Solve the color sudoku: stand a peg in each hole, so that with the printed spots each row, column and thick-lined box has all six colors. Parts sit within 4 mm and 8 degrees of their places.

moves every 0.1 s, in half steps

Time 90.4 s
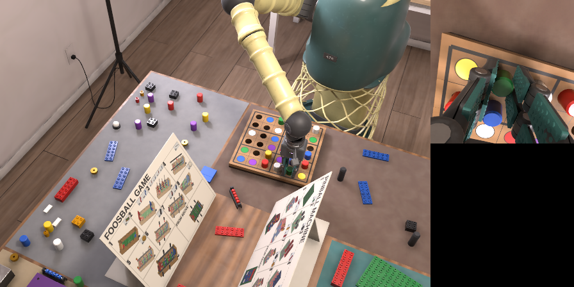C549 R564831508500600501406500535022e518722606

R500500500500500500511
hold
hold
hold
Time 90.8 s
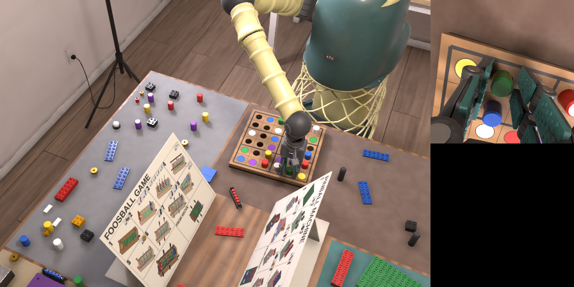C549 R564831508500600501406500535033e518722606

R500488500
R500468500
R494444504498500500523e494476520
R482426510e484470534
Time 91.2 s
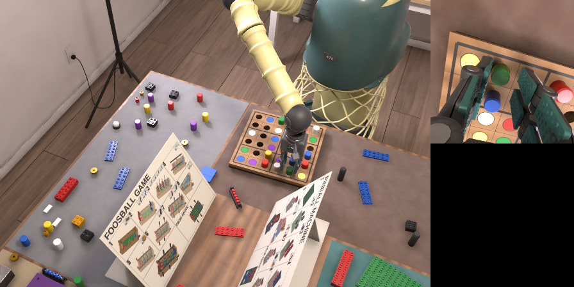C549 R563822508500600500406500535041e517719608

R458426520500500500500e474470544
R430442530e462476554
R410462536e452486562
R402480542e446496562
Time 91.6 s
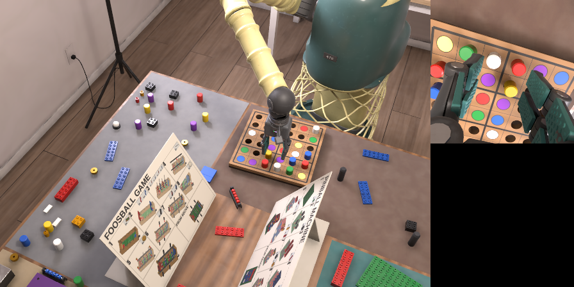C549 R547811515500600500406500535056e509714620

R398492544e446502562
R398498544e448506560
R398500544e452508560
R398500544e454510560
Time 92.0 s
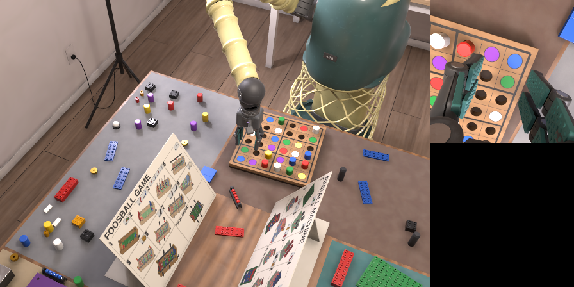C549 R524811525500600500406500535056e498715634

R398500542e456512558
R398500542e460512558
R398500544e462514558
R398500544e464516558
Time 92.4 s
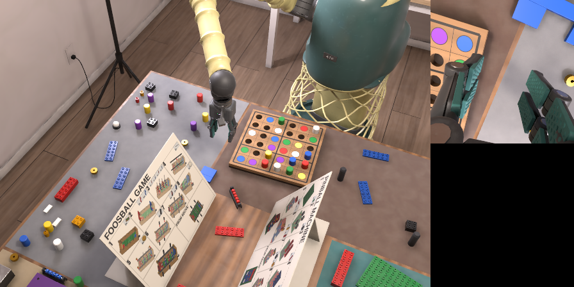C549 R501811535501600500406501535056e488718648

R398498542e468514556
R398500544e470516552
R398500544e472518552
R400500544e474518548
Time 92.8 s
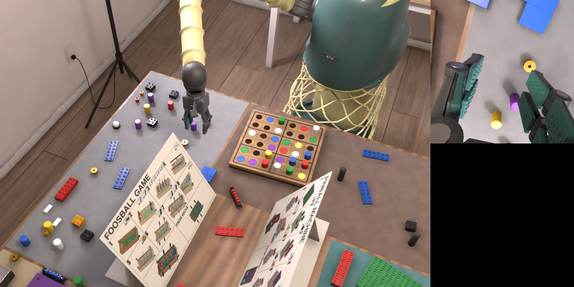C549 R479811545501600500406501535056e481722660

R398500542e476520546
R398500542500500502500e478520542
R398500544e482518540
R400498544e484518536
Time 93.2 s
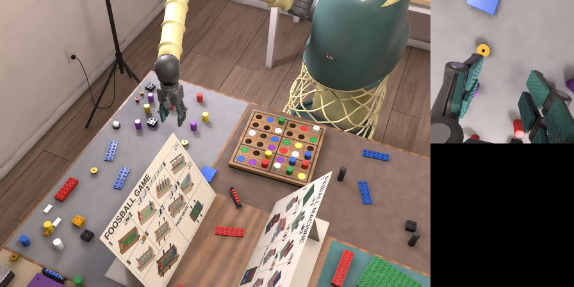C549 R456811554501600500406501535056e476727669

R400500544e484520532
R398502542e484522528
R400510542e486524524
R402518542500502502500e486528518
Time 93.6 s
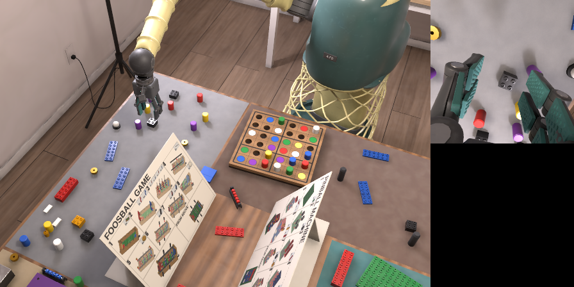C549 R434812564501600500406501535056e472732675

R414528538e486530512
R434542528
R458546516
R482536506
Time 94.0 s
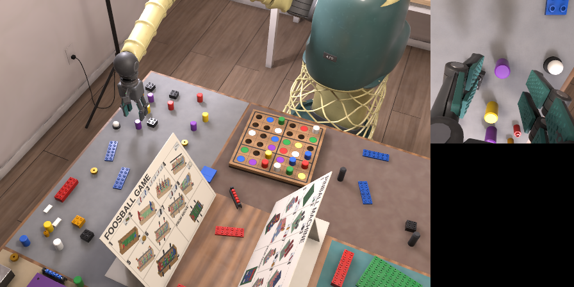C549 R421821569501600500406501535056e470738677

R496522502
hold
hold
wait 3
R504498500
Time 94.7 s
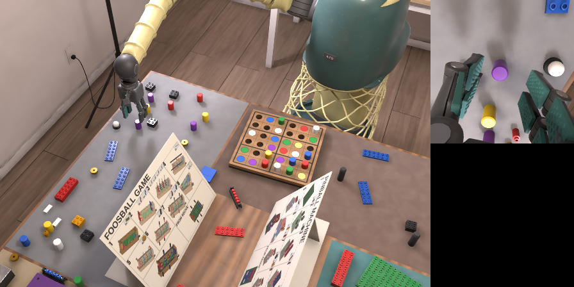C549 R420823570500600500406500535056e470739677

hold
hold
hold
R502510498500500500486
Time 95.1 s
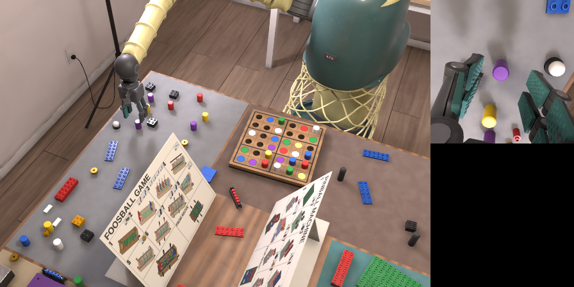C549 R421823570500600500406500535056e470739677

R504522498
R504530500
R502534500
R502532500e494518498
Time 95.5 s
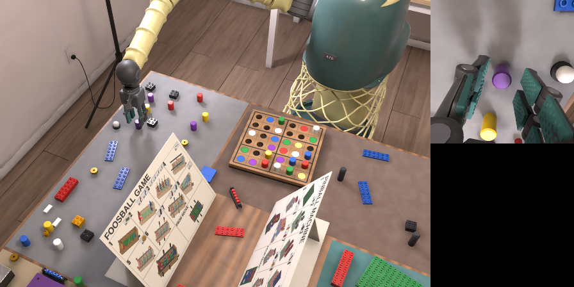C549 R421830570500600500406500535042e469741676

R502526500e494518500
R502518500
R502510500
hold
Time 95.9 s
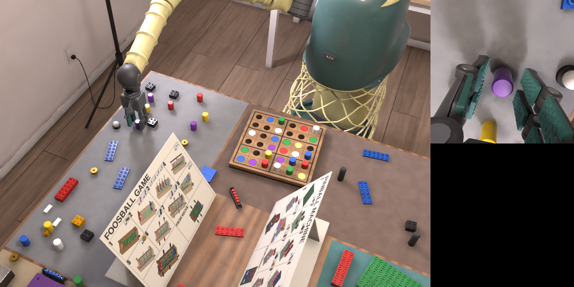C549 R421834570500600500406500535042e468744676

R500500500
R500500500500500500475
hold
hold
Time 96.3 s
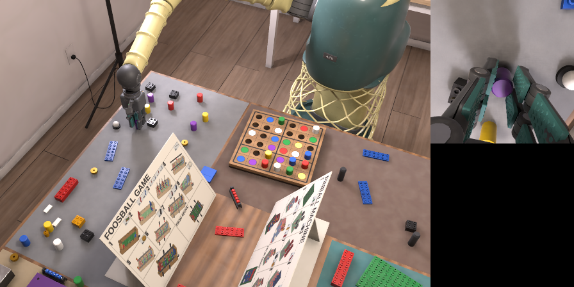C549 R421834570500600500406500535022e468744676

hold
R502494500
R502478500500500500494
R502458500
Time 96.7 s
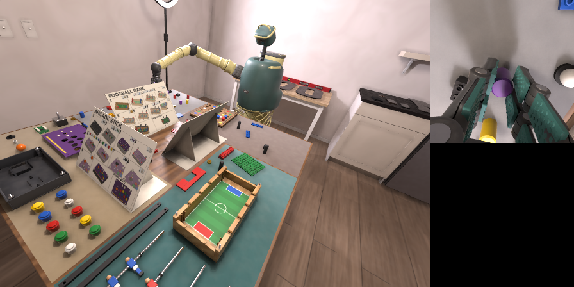C534 R387649648500600500412500548022e448560747

R506434497
R515418494e511468509
R539420487e512466510
R562436479e514462510
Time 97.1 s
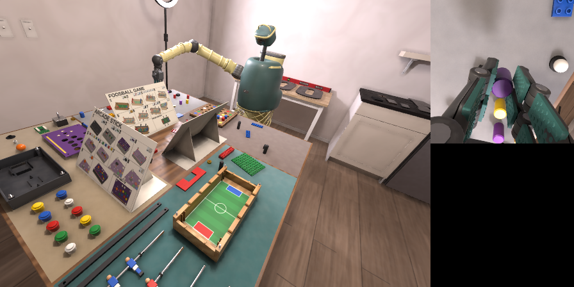C534 R393633646500600499412500548022e451554749

R583458470e513464506
R596474466e512470502
R600486466e512474498
R602494466e509478493
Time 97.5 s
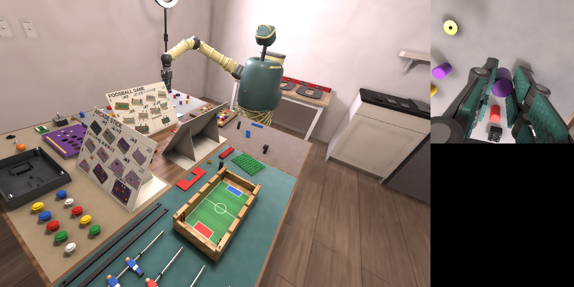C534 R413628639499600500412499548022e454546750

R602500464e509480489
R602500464e510478484
R604498463e511478480
R604498463500498498500e513478476
